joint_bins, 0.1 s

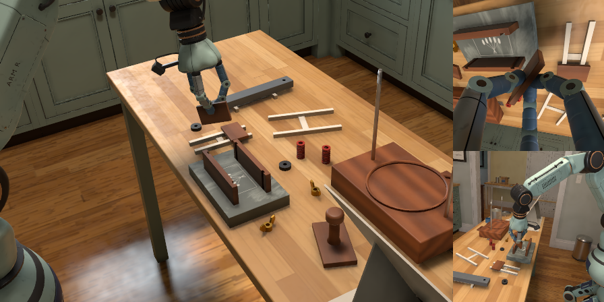R joints -39 28 89 -24 62 -10, 435 274 149, 10 -24 -96, 49 86 -16, 3, tips 0 -12 146, 5 6 144, -6 6 144. Torso joints 228. Base. Camera 221 -783 779, 18 80 -57, 96 -27 -8

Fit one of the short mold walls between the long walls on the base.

128 128 132 119 130 101 16 128 128 128 128 128 128 128 128 128 128 128 128 128
